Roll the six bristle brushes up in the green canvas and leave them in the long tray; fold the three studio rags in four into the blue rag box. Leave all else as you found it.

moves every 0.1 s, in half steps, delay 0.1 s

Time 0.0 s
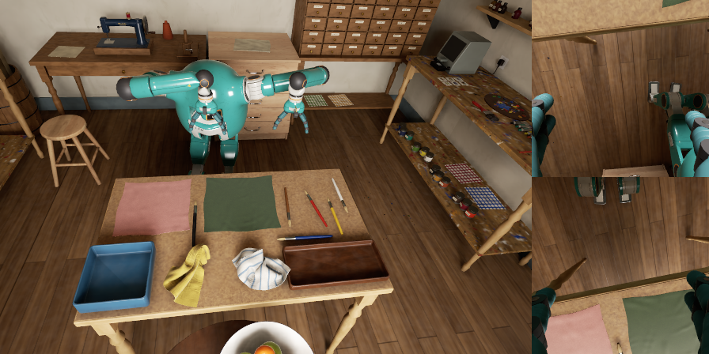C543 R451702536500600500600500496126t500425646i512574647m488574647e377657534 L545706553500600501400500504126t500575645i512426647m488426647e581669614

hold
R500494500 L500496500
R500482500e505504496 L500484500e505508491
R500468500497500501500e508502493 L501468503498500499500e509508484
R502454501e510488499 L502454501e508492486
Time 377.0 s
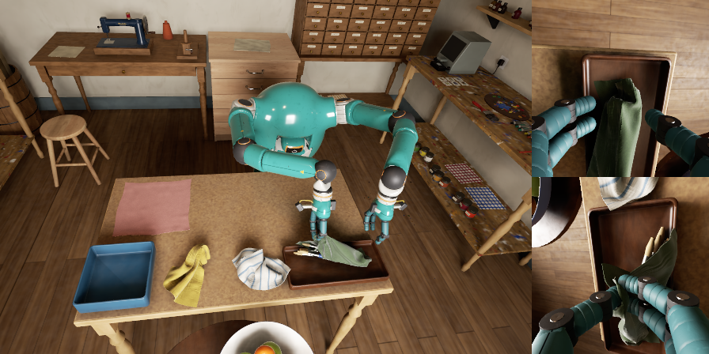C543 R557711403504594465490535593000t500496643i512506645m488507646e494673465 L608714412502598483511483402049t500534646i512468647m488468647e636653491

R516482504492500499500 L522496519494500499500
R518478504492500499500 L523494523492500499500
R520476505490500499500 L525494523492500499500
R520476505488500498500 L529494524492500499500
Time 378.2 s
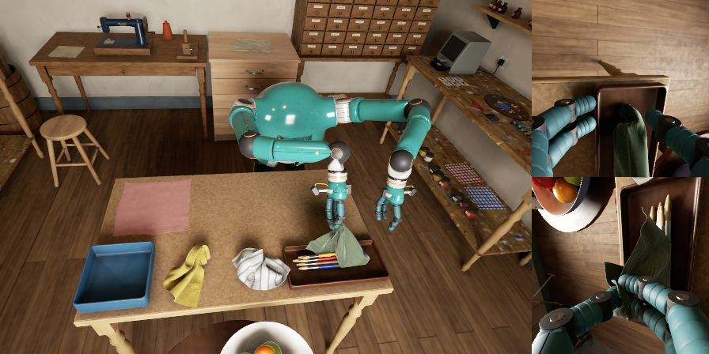C543 R569697405506584446491555583000t500496643i512506645m488507646e499667467 L622712423503595469511469405049t500534646i512468647m488468647e655648507

R520480505490500499500
R520480505490500499500
R522480505490498499500
R520480505488500498500
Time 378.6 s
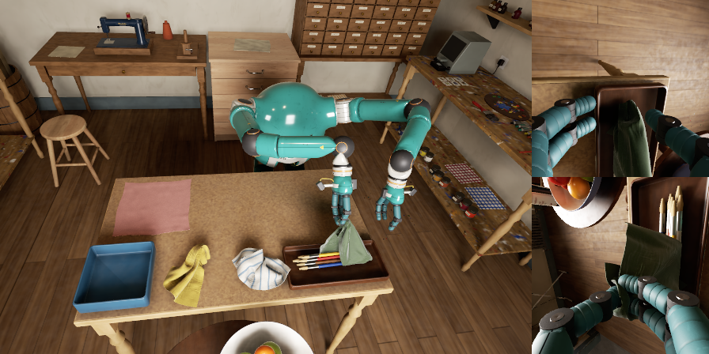C543 R573692406506579440491561579000t500496643i512506645m488507646e502665468 L622712423503595470510469405049t500534646i512468647m488468647e655648507

R519480507488500498500
R519480507490500499500
R520482505490500497500
R520482505490500497500
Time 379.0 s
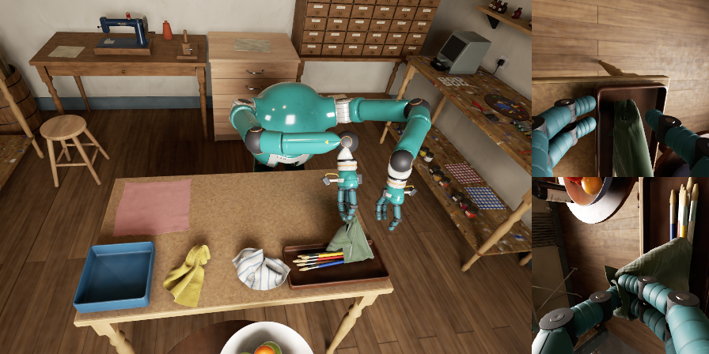C543 R578687407508573433492568573000t500496643i512506645m488507646e505663469 L622712423503595470511469405049t500534646i512468647m488468647e655648507

R517482506492500499500
R515484506492500499500
R514488504492500499500
R514488504494500499500
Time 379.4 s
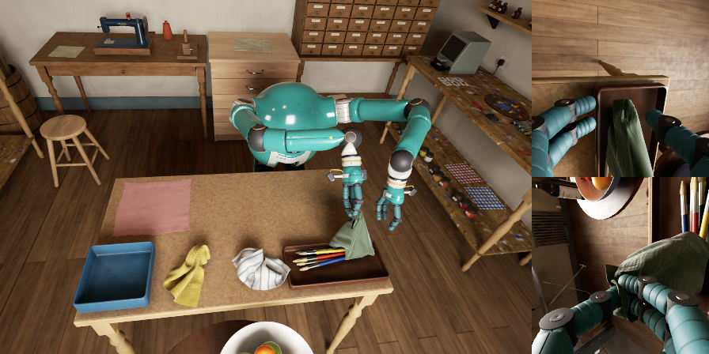C543 R581684408508570429492572569000t500496643i512506645m488507646e506661469 L622712423503595470511469405049t500534646i512468647m488468647e655648507

R512490504494500499500
R508492503
R504496501498500500500
hold
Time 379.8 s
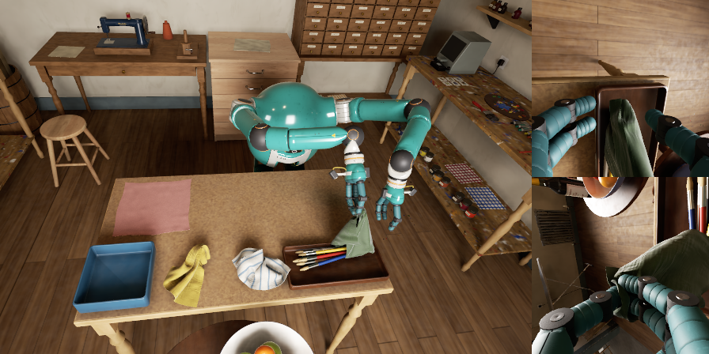C543 R584682408508567426493574567000t500496643i512506645m488507646e508661470 L622712423503595470510469405049t500534646i512468647m488468647e655648507

hold
hold
hold
hold
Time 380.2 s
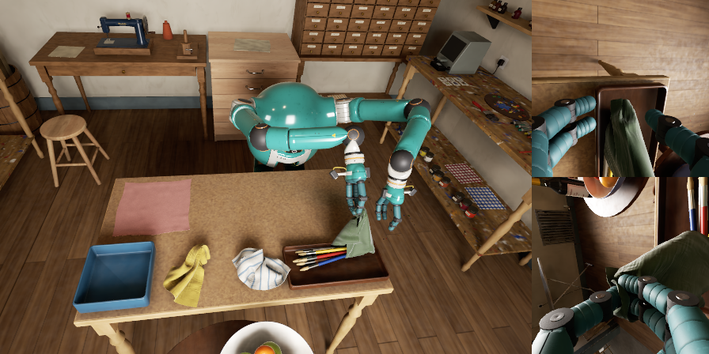C543 R584682408508567426493574566000t500496643i512506645m488507646e508660470 L622712423503595470510469405049t500534646i512468647m488468647e655648507

hold
hold
hold
R500496500498500500500
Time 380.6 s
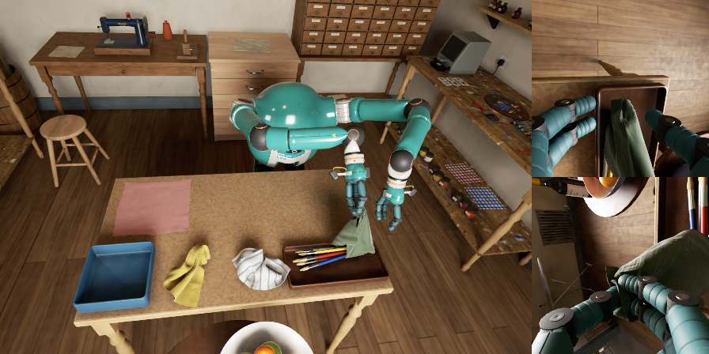C543 R584682408508567426493574566000t500496643i512506645m488507646e508661470 L622712423503595470511469405049t500534646i512468647m488468647e655648507

R502490500
R502488500496500499500
R502488500496500499500e499488504
R502486500496500499500 Le498494502
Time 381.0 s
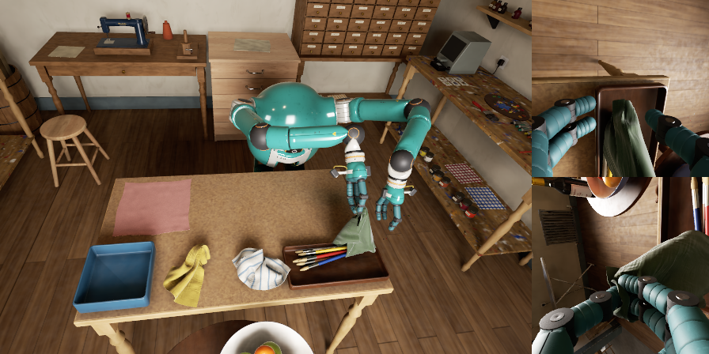C543 R584680408508565425493576565000t500496643i512506645m488507646e508660470 L622712423503595470511469405049t500534646i512468647m488468647e655648507

R504482501496500499500
R504482501494500499500
R504484499494500499500
R504482499494500499500
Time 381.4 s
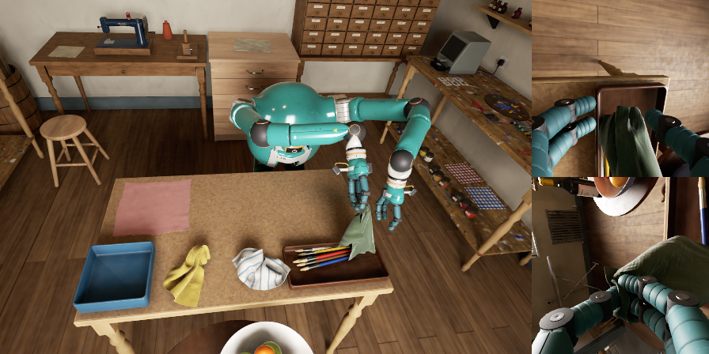C543 R585676408509562422493578562000t500497643i512506645m488507646e509657471 L622712423503595470510469405049t500534646i512468647m488468647e655648507

R504482501494500499500
R504482501494500499500
R504480501494500499500
R504480501494500499500
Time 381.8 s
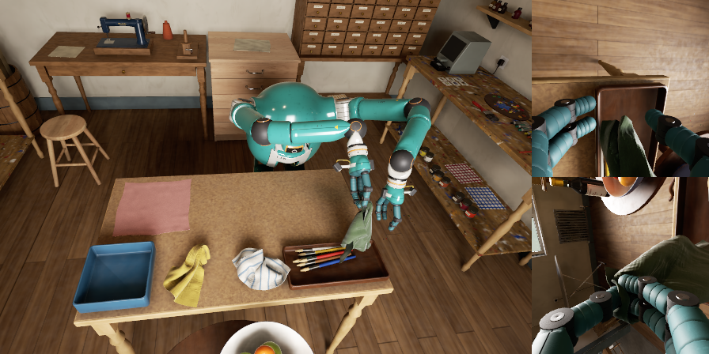C543 R586672408509559420493581559000t500497643i512506645m488507646e509656472 L622712423503595470510469405049t500534646i512468647m488468647e655648507

R504480501494500499500
R502482498494500499500
R502482498494500499500
R502482498494500499500
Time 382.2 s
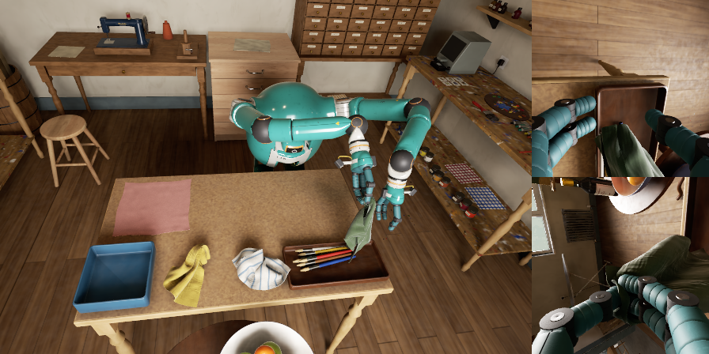C543 R586668408509555417494583555000t500497643i512506645m488507646e510654473 L622712423503595470511469405049t500534646i512468647m488468647e655648507

R504484501494500499500
R504486501496500499500
R504486501496500499500
R502486500496500499500
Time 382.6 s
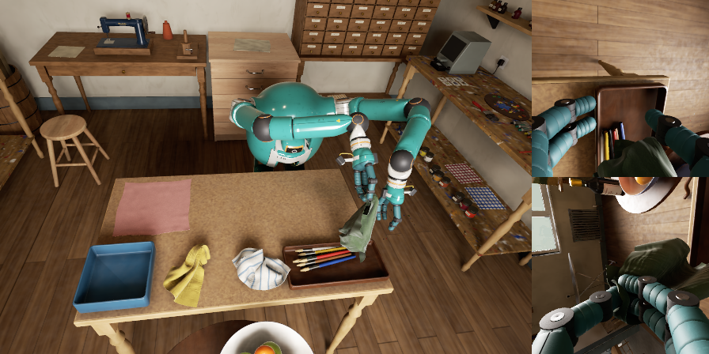C543 R587665407509552415494585552000t500497643i512506645m488507646e511653474 L622712423503595470511469405049t500534646i512468647m488468647e655648507

R502490500496500499500
R502492498
R502494500498500500500
R502496500
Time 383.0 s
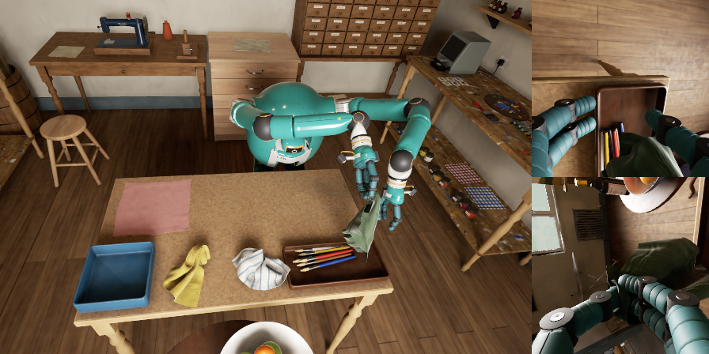C543 R587662407509550414494586550000t500497643i512506645m488507646e511652474 L622712423503595470511469405049t500534646i512468647m488468647e655648507

R500498500
hold
hold
hold
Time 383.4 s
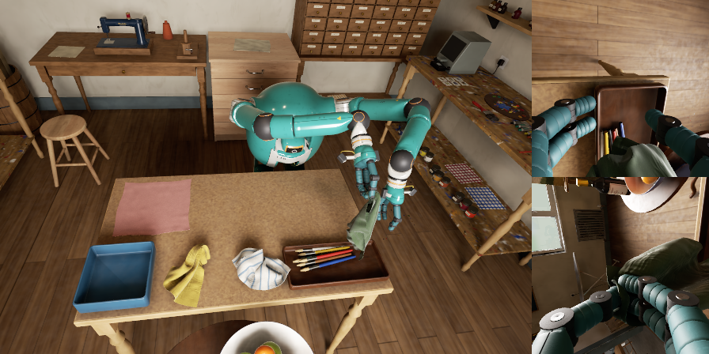C543 R587662407510550414494587550000t500497643i512506645m488507646e511652474 L622712423503595470511469405049t500534646i512468647m488468647e655648507

hold
hold
hold
hold
